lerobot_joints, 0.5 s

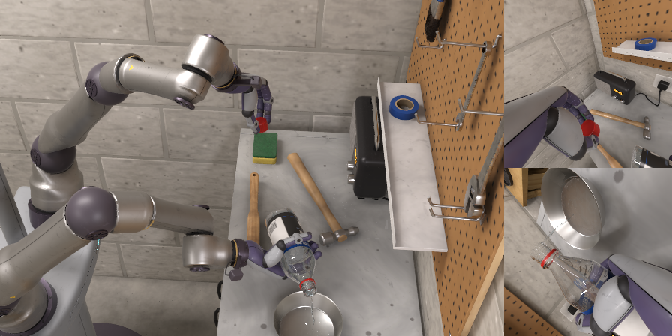R joints -22 42 105 18 -38 141, 695 -63 115, 87 34 36, 39 -1 -92, 33, tips 13 18 135, 24 71 137, 6 64 137, -14 74 133. L joints -39 41 43 -51 103 103, 562 111 319, 20 -18 -96, -33 -94 11, 25, tips 17 -33 136, 25 -74 138, 6 -75 137, -14 -71 134. Camera 643 -985 1313, -6 69 -72, 100 9 0
{"right_j1.pos": -21.5, "right_j2.pos": 42.0, "right_j3.pos": 104.9, "right_j4.pos": 18.2, "right_j5.pos": -38.1, "right_j6.pos": 140.6, "right_grip.pos": 31, "right_thumb_x.pos": 13.3, "right_thumb_y.pos": 18.3, "right_thumb_z.pos": 135.3, "right_index_x.pos": 24.3, "right_index_y.pos": 71.5, "right_index_z.pos": 137.3, "right_middle_x.pos": 5.5, "right_middle_y.pos": 64.5, "right_middle_z.pos": 137.1, "right_ring_x.pos": -13.8, "right_ring_y.pos": 73.5, "right_ring_z.pos": 132.7, "left_j1.pos": -39.5, "left_j2.pos": 40.9, "left_j3.pos": 42.9, "left_j4.pos": -50.6, "left_j5.pos": 102.7, "left_j6.pos": 102.7, "left_grip.pos": 24, "left_thumb_x.pos": 16.6, "left_thumb_y.pos": -33.1, "left_thumb_z.pos": 135.9, "left_index_x.pos": 24.6, "left_index_y.pos": -74.4, "left_index_z.pos": 137.6, "left_middle_x.pos": 5.5, "left_middle_y.pos": -75.3, "left_middle_z.pos": 137.3, "left_ring_x.pos": -13.6, "left_ring_y.pos": -71.1, "left_ring_z.pos": 134.1}

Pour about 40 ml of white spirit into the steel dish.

{"right_j1.pos": -21.6, "right_j2.pos": 41.8, "right_j3.pos": 104.6, "right_j4.pos": 18.7, "right_j5.pos": -37.3, "right_j6.pos": 140.5, "right_grip.pos": 18, "right_thumb_x.pos": 17.7, "right_thumb_y.pos": 39.9, "right_thumb_z.pos": 132.4, "right_index_x.pos": 23.4, "right_index_y.pos": 55.8, "right_index_z.pos": 133.0, "right_middle_x.pos": 5.5, "right_middle_y.pos": 57.8, "right_middle_z.pos": 134.3, "right_ring_x.pos": -14.0, "right_ring_y.pos": 74.2, "right_ring_z.pos": 132.7, "left_j1.pos": -39.5, "left_j2.pos": 40.9, "left_j3.pos": 43.0, "left_j4.pos": -50.6, "left_j5.pos": 102.7, "left_j6.pos": 102.7, "left_grip.pos": 10, "left_thumb_x.pos": 21.5, "left_thumb_y.pos": -67.5, "left_thumb_z.pos": 121.6, "left_index_x.pos": 22.6, "left_index_y.pos": -49.9, "left_index_z.pos": 128.7, "left_middle_x.pos": 5.5, "left_middle_y.pos": -60.7, "left_middle_z.pos": 131.4, "left_ring_x.pos": -13.8, "left_ring_y.pos": -71.1, "left_ring_z.pos": 134.1}
